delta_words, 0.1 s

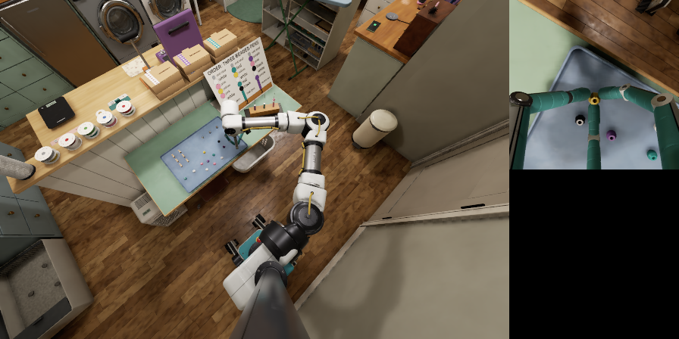R -109 915 510, 0 100 0, -74 0 -68, 11, tips 0 -12 199, 10 6 199, -11 6 199. Base. Camera 950, 0 93 36, 100 0 0

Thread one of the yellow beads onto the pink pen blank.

R right 20 up 36 away 25 tipaway 0 close 11t500505498i494496498m507496498 B500500500
